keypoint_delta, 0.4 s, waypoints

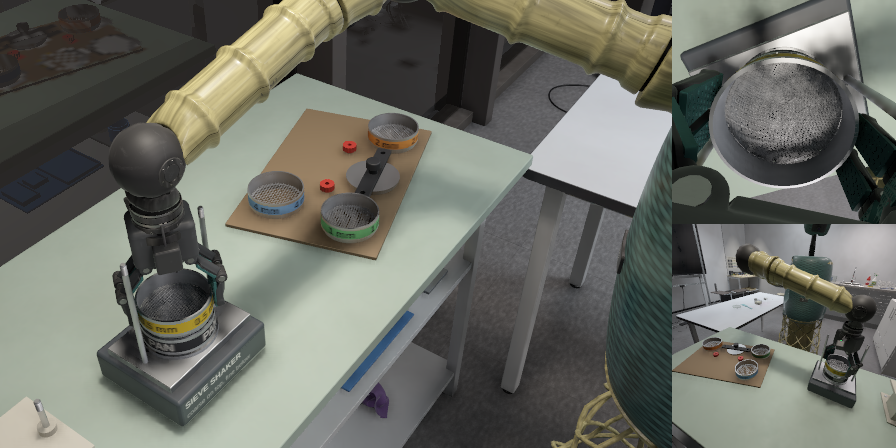R -213 731 724, 1 100 1, 94 -1 33, 101. Base. Camera 860, 0 64 77, 100 -1 0

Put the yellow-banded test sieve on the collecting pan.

R500508500490500495510500505 B500500500
